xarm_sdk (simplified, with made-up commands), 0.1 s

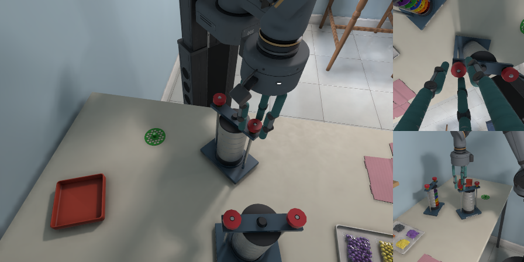R 454 -260 224, 0 0 -100, -53 -84 0, 41. Base. Camera 668 -539 657, -50 30 -81, 54 84 -2
arm.set_servo_cartesian([453.8, -260.3, 224.1, -180.0, 0.0, -32.3])
arm.set_gripper_position(272)
base.move(0.0, 0.0, 0.0)

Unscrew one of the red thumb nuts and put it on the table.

arm.set_servo_cartesian([454.0, -260.1, 224.2, -180.5, 0.0, -52.7])
base.move(0.1, 0.1, 0.0)
